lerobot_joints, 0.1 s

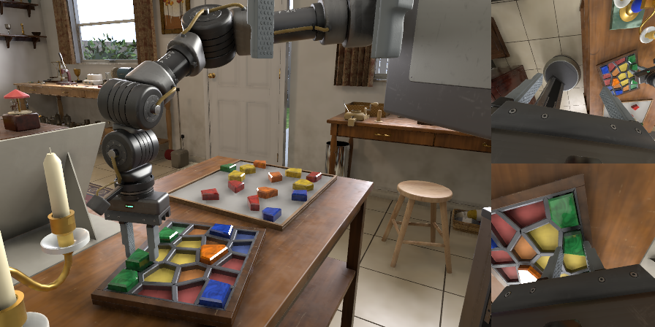R joints 86 15 -121 69 -58 8 -99, 598 -196 49, 0 0 -100, 91 -40 0, 39. L joints 147 19 -124 125 -49 37 -137, 401 148 418, 0 0 -100, 49 -87 0, 110. Torso joints 785. Base. Camera 506 419 406, -17 -94 -29, -98 18 0
{"right_j1.pos": 86.4, "right_j2.pos": 14.6, "right_j3.pos": -121.4, "right_j4.pos": 68.5, "right_j5.pos": -58.4, "right_j6.pos": 8.0, "right_j7.pos": -99.0, "right_grip.pos": 35, "left_j1.pos": 147.3, "left_j2.pos": 18.9, "left_j3.pos": -123.7, "left_j4.pos": 125.1, "left_j5.pos": -49.2, "left_j6.pos": 37.5, "left_j7.pos": -137.0, "left_grip.pos": 100, "t1.pos": 784.6, "forward.pos": 0.0, "left.pos": 0.0, "turn_left.pos": 0.0}

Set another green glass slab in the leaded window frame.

{"right_j1.pos": 85.4, "right_j2.pos": 14.2, "right_j3.pos": -121.7, "right_j4.pos": 67.3, "right_j5.pos": -57.7, "right_j6.pos": 7.9, "right_j7.pos": -99.5, "right_grip.pos": 27, "left_j1.pos": 147.3, "left_j2.pos": 18.9, "left_j3.pos": -123.7, "left_j4.pos": 125.0, "left_j5.pos": -49.3, "left_j6.pos": 37.5, "left_j7.pos": -137.1, "left_grip.pos": 100, "t1.pos": 784.6, "forward.pos": 0.0, "left.pos": 0.0, "turn_left.pos": 0.0}
